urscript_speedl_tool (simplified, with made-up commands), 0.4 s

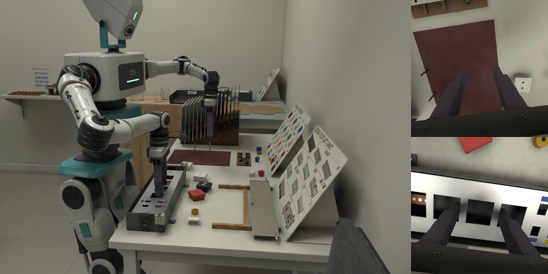R -157 530 1232, 1 100 -1, -10 0 -99, 70. L 27 429 1674, 0 100 0, -10 0 -99, 50. Base. Camera 579, 0 26 97, 100 -1 0

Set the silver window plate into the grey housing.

right: speedl(in_tool([0.001, 0.000, 0.015, 0.00, -0.01, 0.00]), a=5)
right: rq_move(135)
left: speedl(in_tool([0.000, 0.000, 0.000, 0.00, 0.00, 0.00]), a=5)
left: rq_move(156)
set_base([0.000, 0.000, 0.000])
